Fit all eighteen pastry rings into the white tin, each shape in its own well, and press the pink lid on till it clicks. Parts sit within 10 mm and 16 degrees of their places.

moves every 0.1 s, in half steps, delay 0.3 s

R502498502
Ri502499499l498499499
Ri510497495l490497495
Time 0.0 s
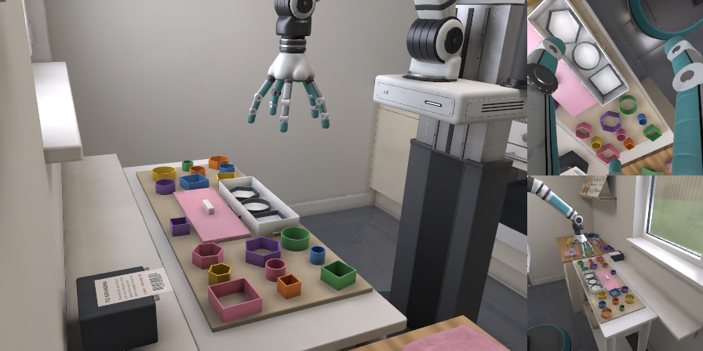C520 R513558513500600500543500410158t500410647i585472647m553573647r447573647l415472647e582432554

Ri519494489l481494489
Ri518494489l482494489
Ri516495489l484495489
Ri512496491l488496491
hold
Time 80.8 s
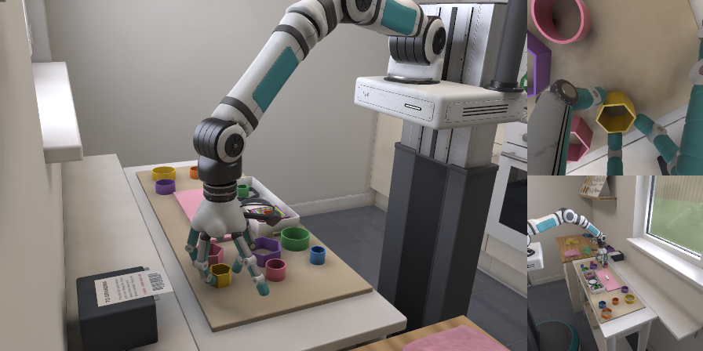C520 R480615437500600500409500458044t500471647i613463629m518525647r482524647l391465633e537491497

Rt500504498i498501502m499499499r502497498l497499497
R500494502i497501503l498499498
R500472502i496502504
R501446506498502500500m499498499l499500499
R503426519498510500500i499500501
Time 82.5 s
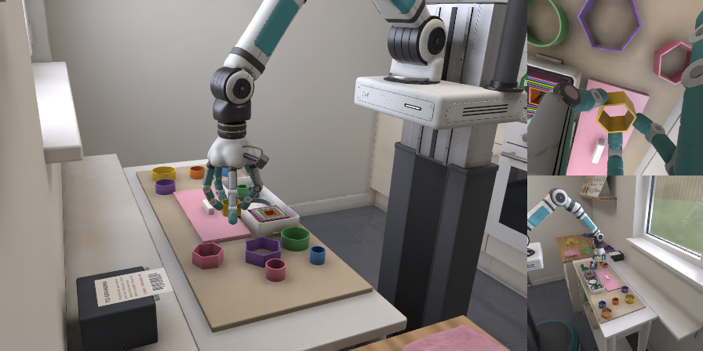C520 R482598482500600499404500527040t500473647i609464632m517523647r483523647l394466635e538460519

R506498604500550498500
R504498606500548500500
R504498606502546500500
R504498606502542500500
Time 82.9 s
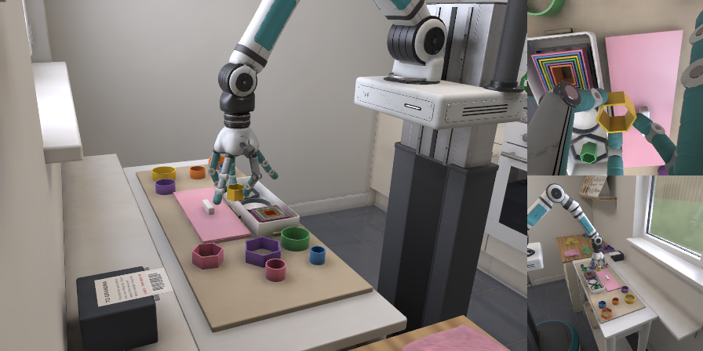C520 R483598504500600499422500562040t500473647i609464632m517523647r483523647l394466635e538454530

R506500604502538500500
R505504598500530500500
R505510588500524500500
R503520561
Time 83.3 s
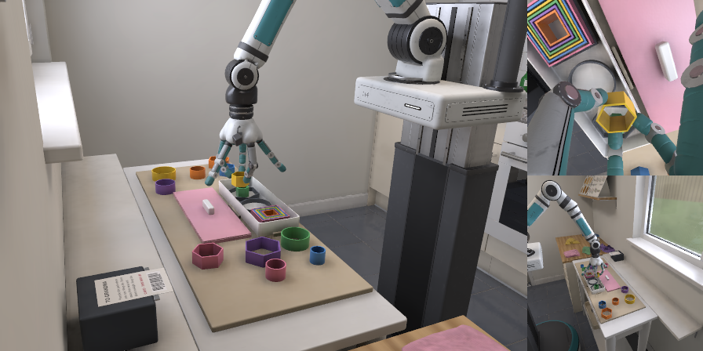C520 R484598524500600500443500583040t500473647i609464632m517523647r483523647l394466635e537450541

R503526533502504500500
R502518512
hold
hold
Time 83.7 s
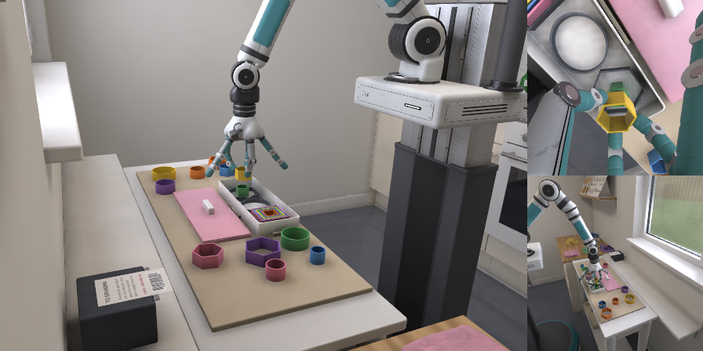C520 R485601543500600499459501591040t500473647i609464632m517523647r483523647l394466635e536449550

hold
hold
R498506500
R496514499498500498500
R498516500
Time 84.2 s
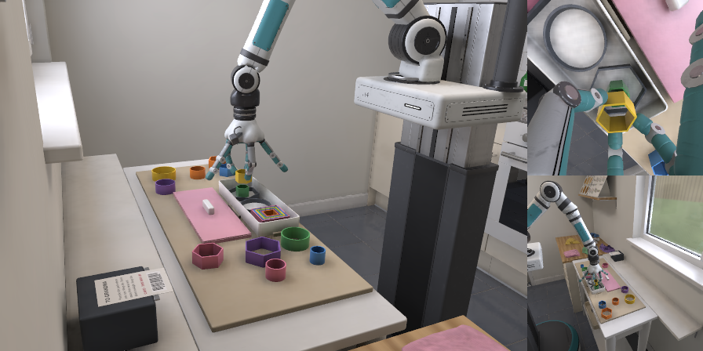C520 R485603543500600500459500591040t500473647i609464632m517523647r483523647l394466635e534451551

R500512500
R502512500m498499499r501496499
R502516500
R502518502
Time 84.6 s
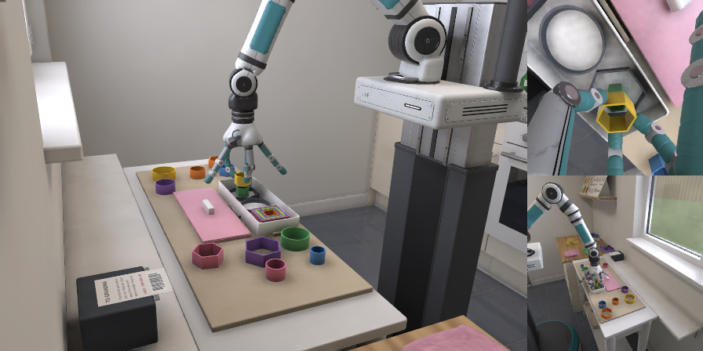C520 R484605543501600499459501591040t500473647i609464632m517523647r483523647l394466635e532453550

R502516502
R502518502
R502518500
R502516500
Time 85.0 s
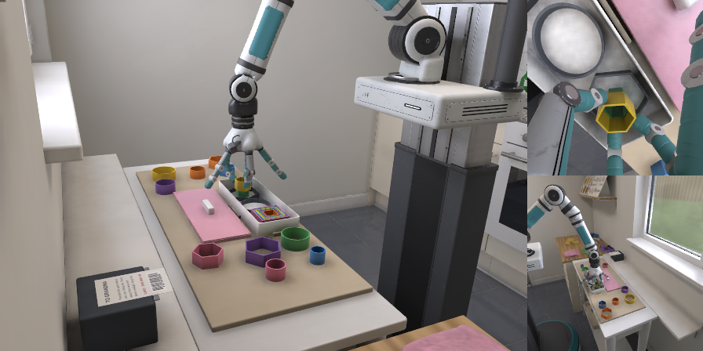C520 R484609543501600499459501591040t500473647i609464632m516524646r483523647l394466635e530455550

R502510500
hold
hold
hold
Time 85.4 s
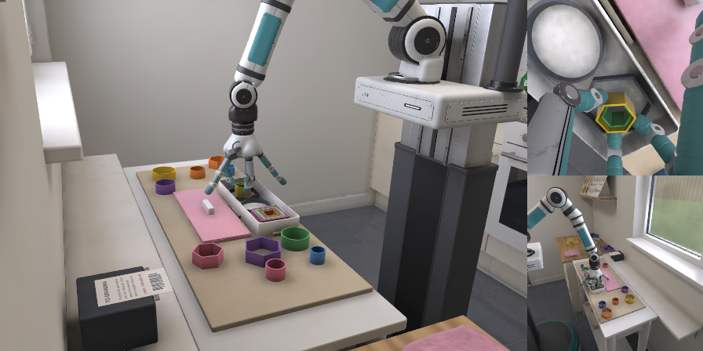C520 R484613543501600499459501591040t500473647i609464632m516524646r483523647l394466635e527458550

Rt500502500m500499500r501499500l498499499
Rt500501500m500499500r500499500l499500500
Rt500499500m500501500r500501500
Rm500501500r499501500
Rt500499500m501501500l501500501
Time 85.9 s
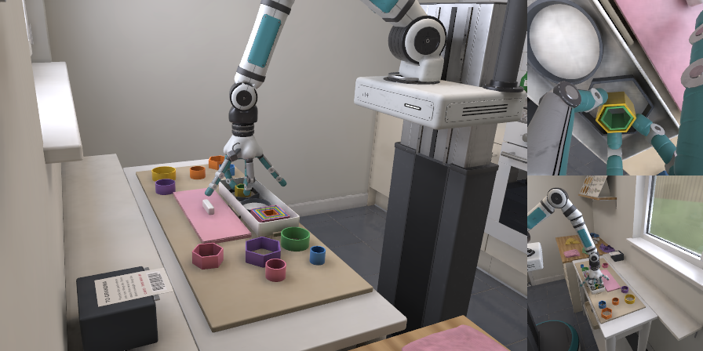C520 R484613543501600499459501591041t500472647i609464632m516524647r482523648l393465635e527459550

Rt500498500m501501500r499501500
Rt500495500m503504500r497504500l499500499
Rt500492499i502500498m505507500r496506499l496499497
Rt500492499m506507500r496507499l495498495
Ri503499497m504504500l495498495
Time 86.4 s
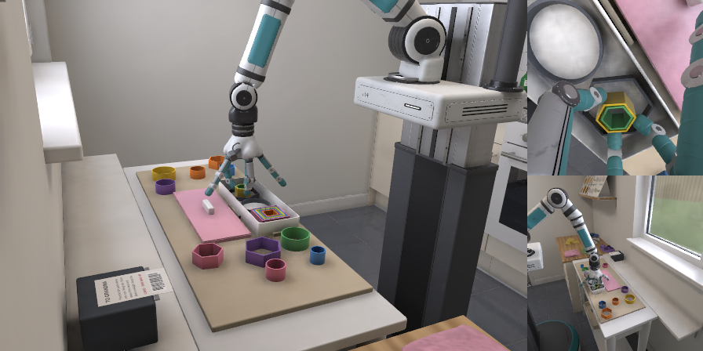C520 R484613543501600499459501591044t500471648i609464632m517525647r482524648l394466635e527459550

Rr499502500
Rl497499498
R500484502i504499496
R499456504500502500500
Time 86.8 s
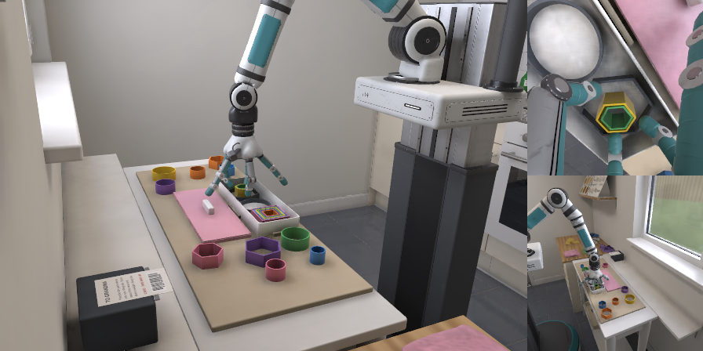C520 R484613543501600499459501591061t500462647i609465633m523532647r478531647l390464632e527459550

R494442523500518500500
R485448556500542500500i503499498
R474464579500560500500
R471484583500568500500
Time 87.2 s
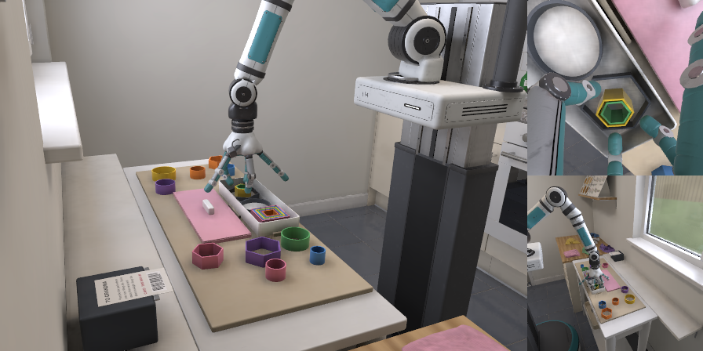C520 R484609543501600499460501592062t500461647i610464632m523532647r477531647l387463629e530456550

R474496579502570500500
R476500575502570500500i501500499
R476498575502568500500
R478498576500568500500
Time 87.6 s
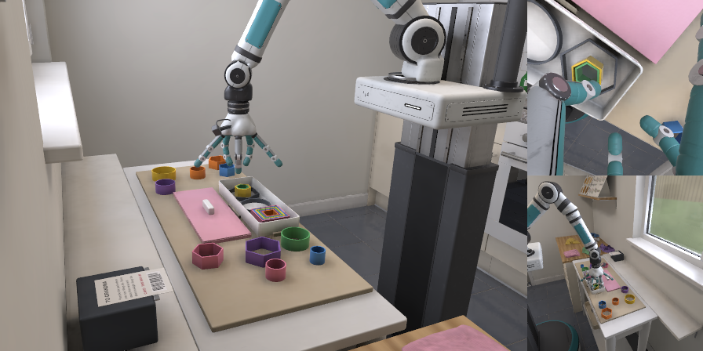C520 R479602558500600499499501600062t500461647i612464630m523532647r477531647l387464629e532452559

R476500579500566500500
R473504583502564500500
R476512573502552500500
R484520552502532500500
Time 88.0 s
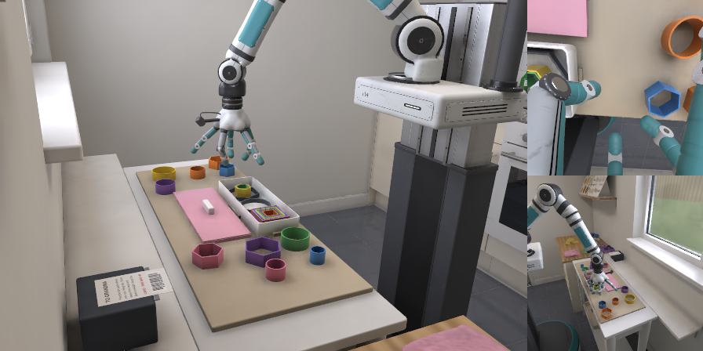C520 R474602574500600499549501587062t500461647i612464629m523532647r477531647l387464629e531454568

R494520527502516500500
R498508510
hold
hold
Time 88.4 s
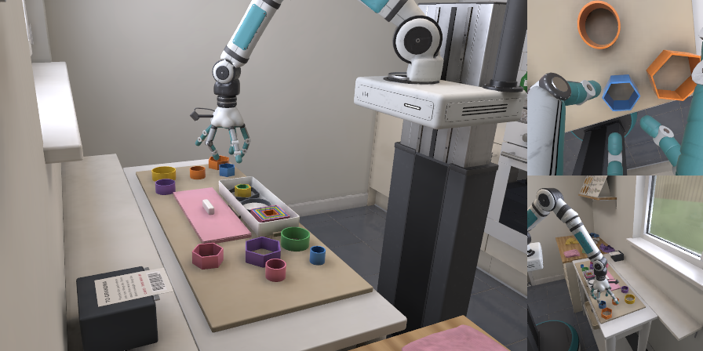C520 R469604588500600499577500564062t500461647i613464629m523532647r477531647l387464629e528460576

hold
hold
hold
R502498498
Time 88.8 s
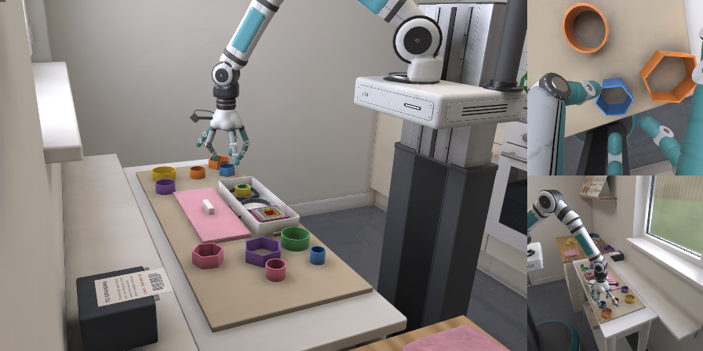C520 R469606591500600500580500560062t500461647i613464629m523532647r477531647l387464629e527461576

hold
R502498498
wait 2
R502516498
R500534498
R500542498
R500534500
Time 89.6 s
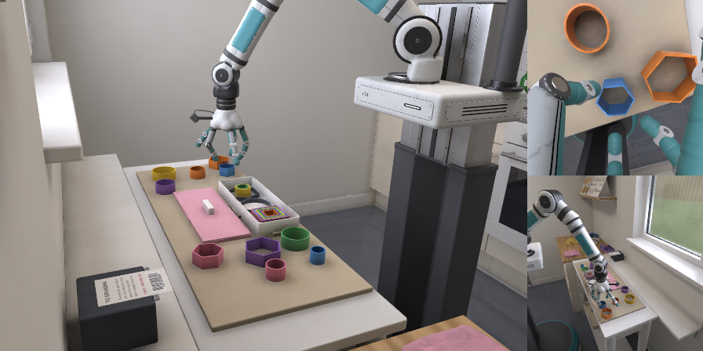C520 R469606590500600500580500561062t500461647i613464629m523532647r477531647l387464629e527461576

R502520500
hold
hold
hold
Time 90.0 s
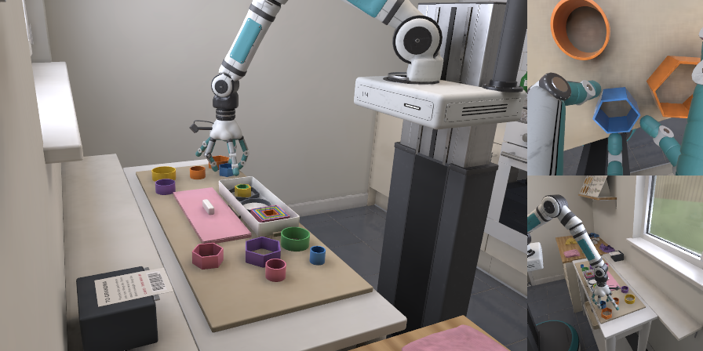C520 R468614590500600500579500561062t500461647i613464629m523532647r477531647l387464629e523466577

Rt500503500m498497500r503497500
Rt500505500m497496500r503495500
Rt500505500m497496500r503495500
Rt500505500m497496500r503495500
Rt500505500m497496500r504495500
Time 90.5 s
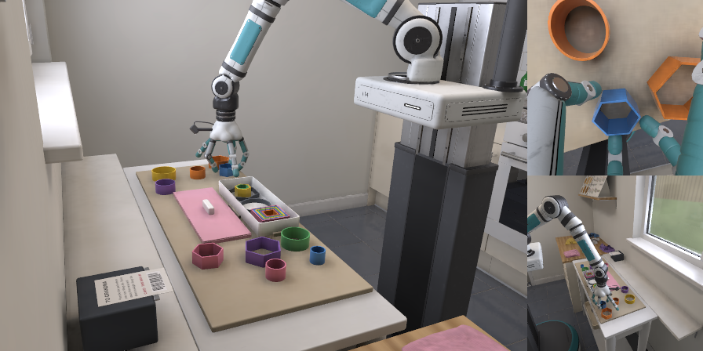C520 R468615590500600500580500561058t500463647i613464629m522531647r479530647l387464629e523467577

Rt500501500m497496500r501499500
Rt500501500m499499500r502498499
Rt500503499i498500502m499498499r502497498l502501502
R502486498i497501503m499499499l503501503
R502460500t500503499i496501504l504501503
